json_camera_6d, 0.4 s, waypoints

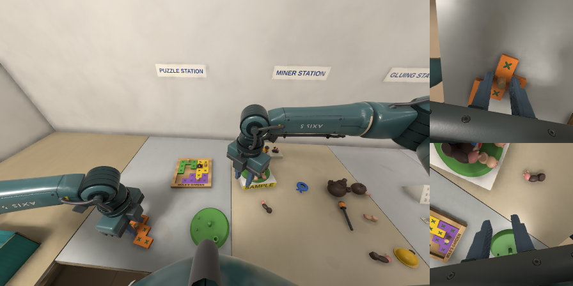R 90 113 456, 1 78 62, 70 44 -56, 30. L -242 252 437, 0 79 62, 14 -61 78, 26. Base. Camera 491, 0 -79 -62
{"right": {"position": [0.090, 0.113, 0.456], "rotation": [0.710, -0.440, 0.549, 0.704, 0.439, -0.559], "gripper": 0.030}, "left": {"position": [-0.242, 0.252, 0.437], "rotation": [-0.989, -0.088, 0.115, 0.145, -0.613, 0.777], "gripper": 0.026}, "base": [0.000, 0.000, 0.000]}

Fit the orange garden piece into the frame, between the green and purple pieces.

{"right": {"position": [0.091, 0.113, 0.456], "rotation": [0.710, -0.440, 0.549, 0.704, 0.439, -0.559], "gripper": 0.030}, "left": {"position": [-0.242, 0.252, 0.437], "rotation": [-0.989, -0.087, 0.115, 0.145, -0.613, 0.777], "gripper": 0.000}, "base": [0.000, 0.000, 0.000]}
